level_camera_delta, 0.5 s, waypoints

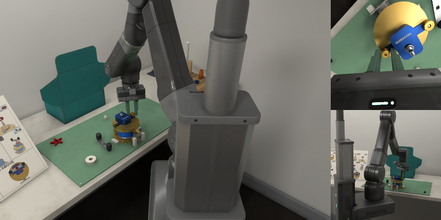R -132 613 961, 0 100 0, -96 0 -29, 21. Base. Camera 703, 1 53 85, 100 -2 0

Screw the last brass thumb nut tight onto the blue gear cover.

R501499500500372500500 B500500500
